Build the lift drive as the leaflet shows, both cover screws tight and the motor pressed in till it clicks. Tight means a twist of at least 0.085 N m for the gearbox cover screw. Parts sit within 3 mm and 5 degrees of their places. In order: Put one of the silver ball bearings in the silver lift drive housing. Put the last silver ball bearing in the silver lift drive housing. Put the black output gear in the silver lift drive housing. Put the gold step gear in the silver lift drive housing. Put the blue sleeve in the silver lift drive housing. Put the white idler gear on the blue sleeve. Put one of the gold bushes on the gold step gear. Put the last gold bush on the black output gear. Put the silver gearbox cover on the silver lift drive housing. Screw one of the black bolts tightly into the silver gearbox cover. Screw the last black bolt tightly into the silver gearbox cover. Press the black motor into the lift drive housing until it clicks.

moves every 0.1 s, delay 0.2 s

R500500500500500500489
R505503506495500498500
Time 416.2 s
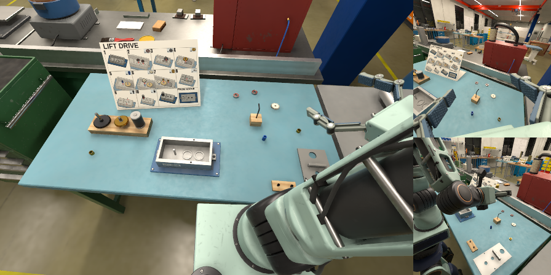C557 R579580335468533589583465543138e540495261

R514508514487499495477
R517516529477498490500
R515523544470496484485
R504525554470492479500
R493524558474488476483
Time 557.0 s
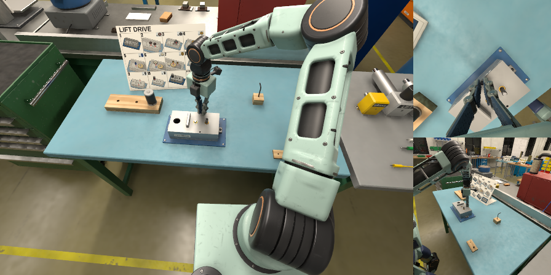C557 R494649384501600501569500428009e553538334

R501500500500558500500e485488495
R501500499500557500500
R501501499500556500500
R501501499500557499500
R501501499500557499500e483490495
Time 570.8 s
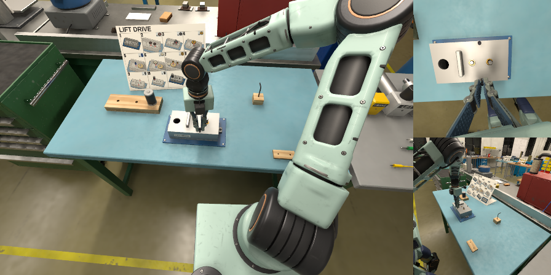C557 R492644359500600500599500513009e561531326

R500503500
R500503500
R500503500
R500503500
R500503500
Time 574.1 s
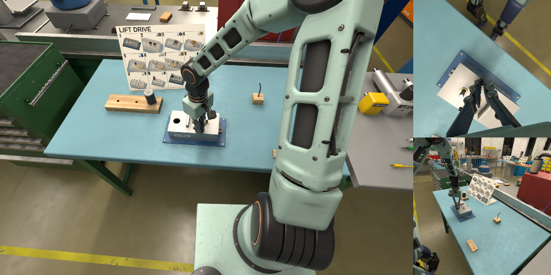C557 R492648359501600501419501441009e535515317

R499502502500556500500
R499502502501555499500e484496494
R500502502501555499500
R500502502501555500500
R500502502501556500500
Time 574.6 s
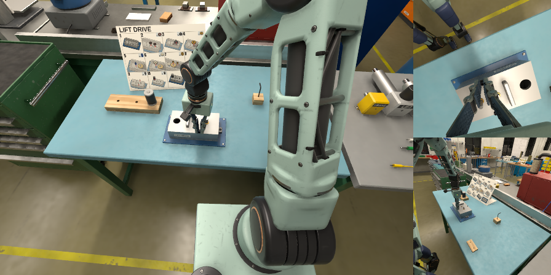C557 R492648359501600501408500540009e526512313

R500502502500557500500
R501502502500556499500
R501502501501555499500
R501502501501556499500
R501502501500557499500
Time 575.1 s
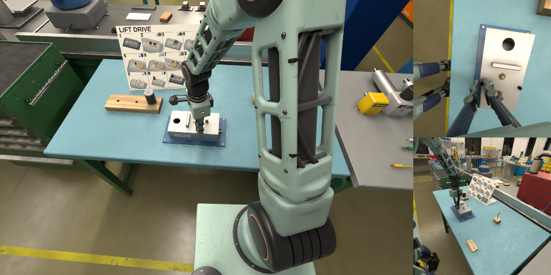C557 R492648359500600501489499599009e517511309

R501502501500552499500e486501496
R501502501501532499500
hold
R501502501500502500500
hold
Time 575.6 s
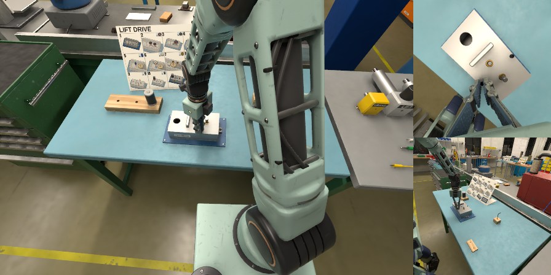C557 R492648359501600501557499582009e511511307

hold
R501502500500499500514
R501502500500499500508
hold
R500501500
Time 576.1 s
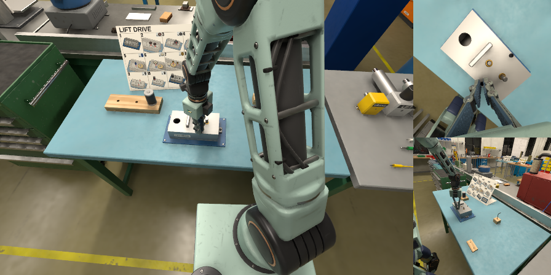C557 R492649359500600501557499582016e511511307

R500501500500495500500
R500501500500476500500
R500501499500456500500
R500501499500446500500
R499501500499444500500
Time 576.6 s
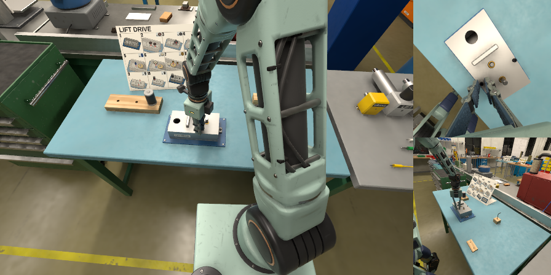C557 R492649359500600501526499596017e514511308

R499501500499444500500
R500501500500445500500e518503509
R500501499500443500500
R500501499499444500500
R500501499499444500500
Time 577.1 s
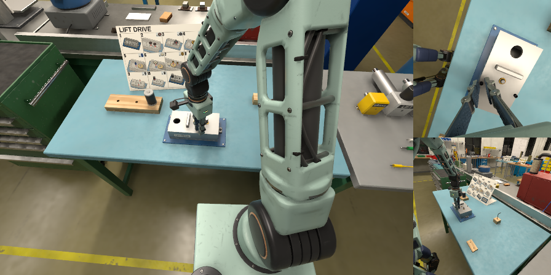C557 R492649359501600501430499571017e522512312

R500501500500444500500
R500501500500444500500
R500501500499444500500
R501501500499444500500e521508510
R501501500500444500500
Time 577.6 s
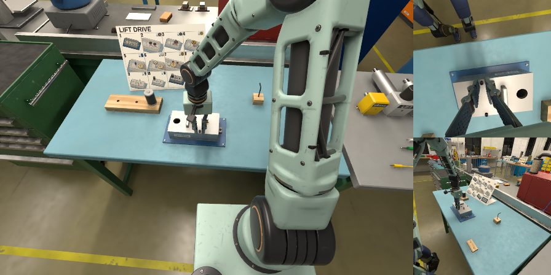C557 R492649359501600501403501475017e531514315

R500501500500444500500
R499501499500444500500
R500501500500444500500e521511510
R501501500499444500500
R500500500499444500500
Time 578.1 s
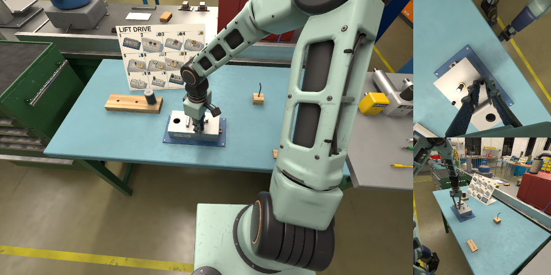C557 R492649359501600501474501403017e542518320

R499501500500444500500
R500501500500444500500
R500500500500444500500
R500500500500444501500e520517509
R500500500500444500500
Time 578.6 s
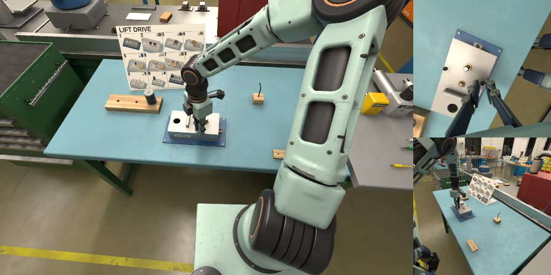C557 R492649359501600501571500429017e551525325

R501501501500444500500
R500500500500448500500
R500500500500468500500e510512505
hold
hold
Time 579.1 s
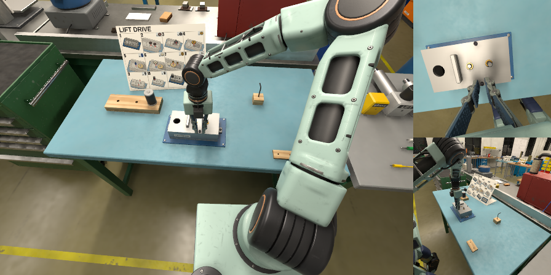C557 R492649359501600501599499512017e560533328

R500500500500500500483
hold
hold
hold
R500500500500504500500
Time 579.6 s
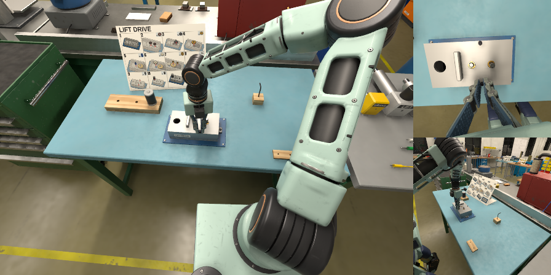C557 R492649359501600501599499513009e560534329

R500500500500524500500
R500500500500545500500
R500500500500554500500
R500500500500555500500e484485493
R499500500500556499500
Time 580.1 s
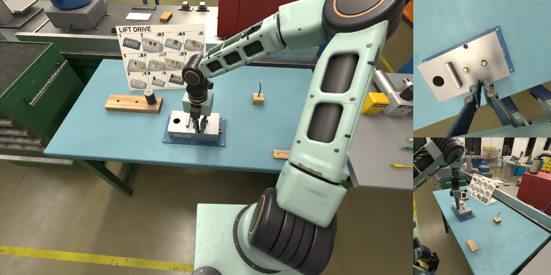C557 R492649359500600501592500460008e555528326

R499500500500556499500
R499501500500556500500
R499501500500556500500e483488492
R498501501500555500500
R498501501500556500500
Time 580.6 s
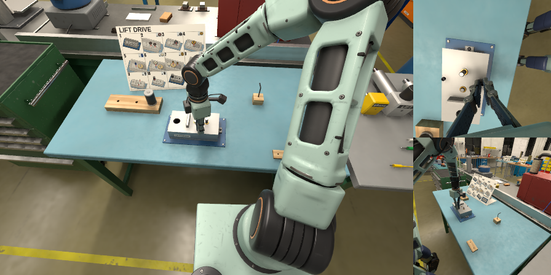C557 R492649359500600500511500401008e546521322

R498501501501556499500
R498501501501557499500e481491492
R499501501501555500500
R499501502501556500500
R499501502500555500500
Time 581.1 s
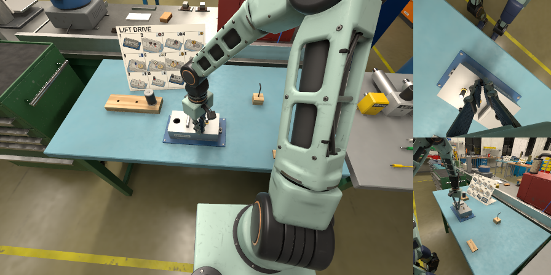C557 R492649359501600501419501441009e536516318

R499501502500557500500
R499501502501557500500
R500501502501555499500
R500501502501555499500
R500501502501555499500e485498494
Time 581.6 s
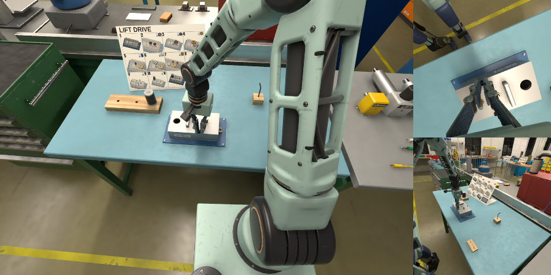C557 R492649359500600500409500541009e526512313

R500501502501556500500
R501501502501556500500
R501501502501557499500
R501501501500555499500
R501501501500556499500
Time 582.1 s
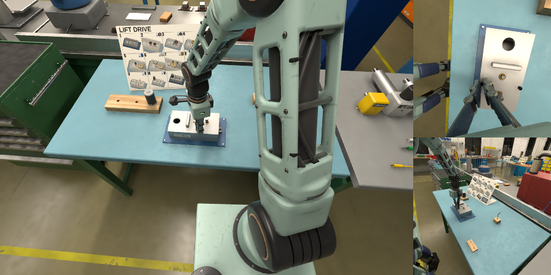C557 R492649359500600501489499599009e517511310

R501501501500551499500
R501501501501533499500
R501501500500512499500
R501501500500502500500
hold
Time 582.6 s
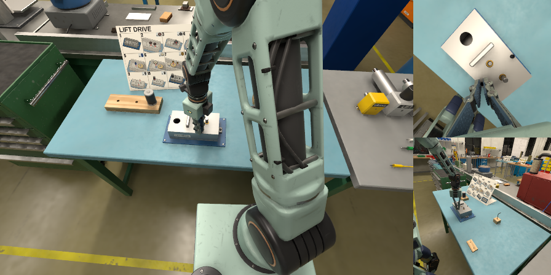C557 R492649359501600501557499582009e511511307

hold
R501501500500499499514
R501501500500499499508
R501501500500500500500
hold
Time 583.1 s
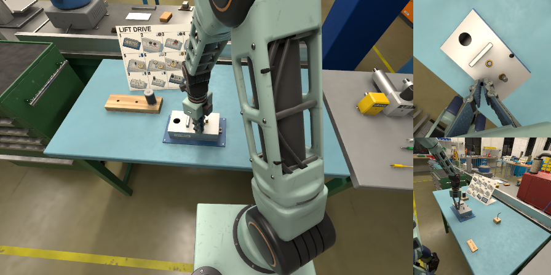C557 R492649359501600501557499582016e511511307

R500502499499495500500
R499502499499476500500
R500502499500455500500e515501507
R500502499500445500500
R499502499499444500500
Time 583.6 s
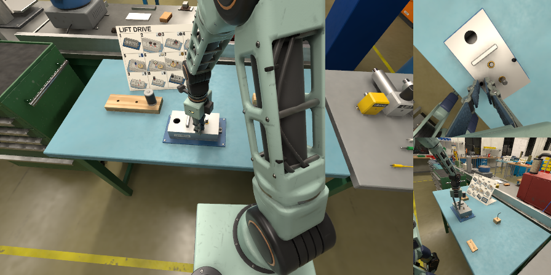C557 R492649359500600501527499596017e514511308

R499502499499444500500
R499502499499443500500
R500502499499444500500
R500502499500444500500e519504509
R500502498500444500500
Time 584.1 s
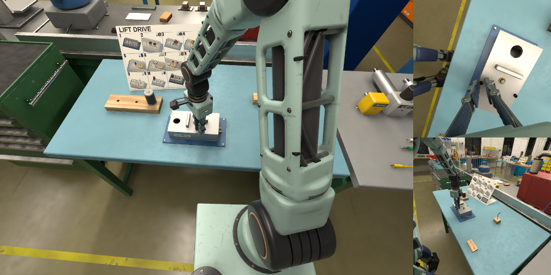C557 R492649360501600501430500571017e522512312

R500502499499444500500
R500501499499444500500
R500501499499443500500
R500501500500443500500
R500501500500443500500e520508510
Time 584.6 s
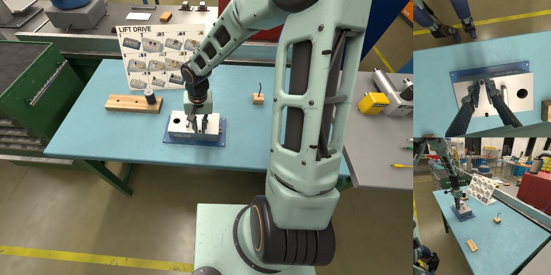C557 R492649359500600501403501475017e532514316

R500501500500444500500
R501501500499444500500
R501501500500444500500
R500501500500444500500
R499501500500445500500e520514510
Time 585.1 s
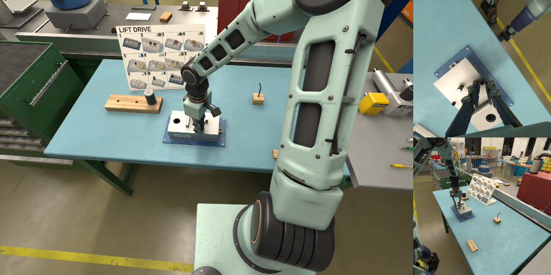C557 R492649359500600501474501403017e542518320

R500501500500444500500
R500501500499443500500
R500501500499445500500
R500501501500444500500
R500501500500444500500e519517509
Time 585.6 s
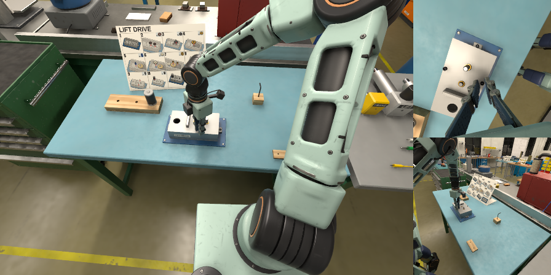C557 R492649359501600501570500429017e552526325

R500501500500445500500
R500501500500448500500
R500500500500467500500
R500500499499488500500
hold
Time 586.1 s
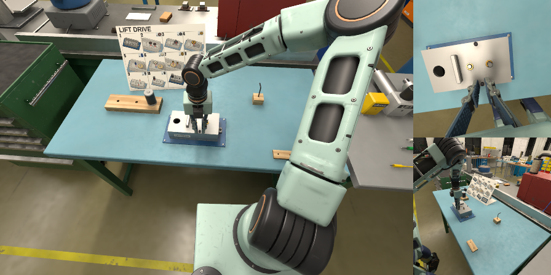C557 R492649359501600501599499511017e560533329

R500501500500501500483
hold
hold
hold
R500500500500504500500
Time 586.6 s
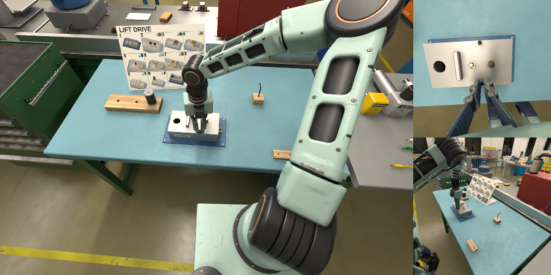C557 R492649359501600501599499513009e560534329

R500500500500523500500
R500500500500544500500e490488495
R500500500500554500500
R500500500500555500500
R499500500500555499500
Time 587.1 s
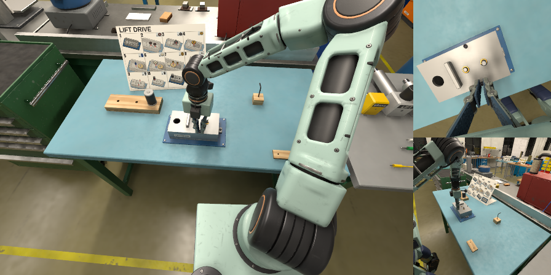C557 R492649359500600500591500459008e556529327

R499500500500557499500e481486492
R499500500500556499500
R499500501500556500500
R499500501500556500500
R499500501500557500500e481489492
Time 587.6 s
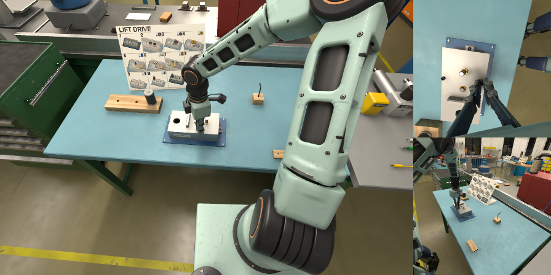C557 R492649359500600500511500401008e546521322

R499501501500556499500
R499501501501555499500
R499501501501556499500e482492492
R499501501500556500500
R499501501500556500500
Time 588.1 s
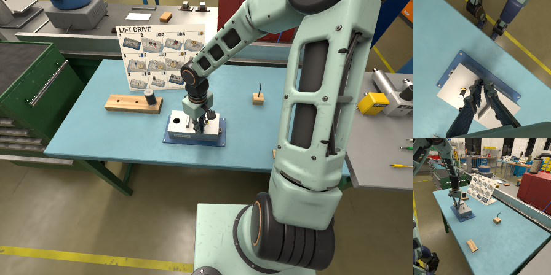C557 R492649359501600501419501441008e536516318

R499501501501555500500
R500501501501555500500
R500501501500556500500
R500501501500555499500
R500501501500556499500e484498494
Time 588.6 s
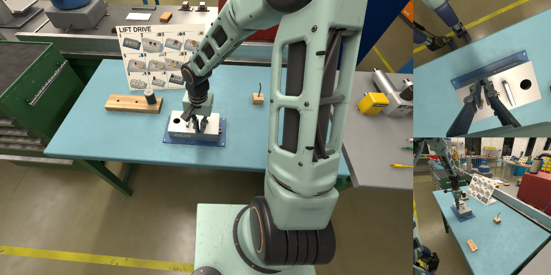C557 R492649359500600501409500540008e526512313

R500501501501556499500
R500501501501556500500
R500501501501556500500
R500501501500555500500
R500501501500556499500
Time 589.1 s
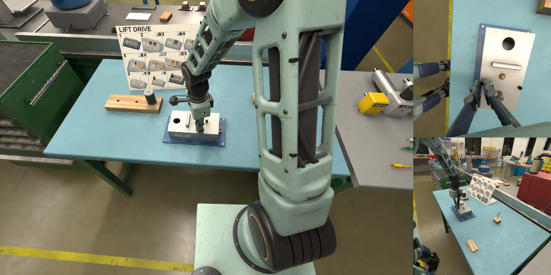C557 R492649359500600501490499599008e517511309

R500501501500552499500e486500496
R500501501500532499500
R500501501500513500500
hold
hold
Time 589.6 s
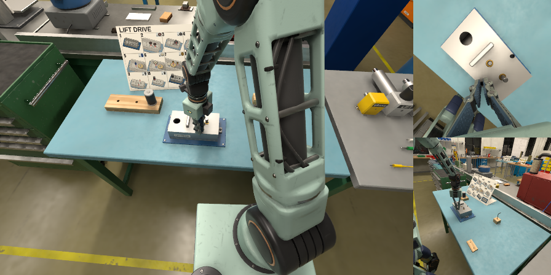C557 R492649359501600500557499582008e512511307

R500501501500499500515
R500501501500499500508
hold
hold
R500502499500486500500
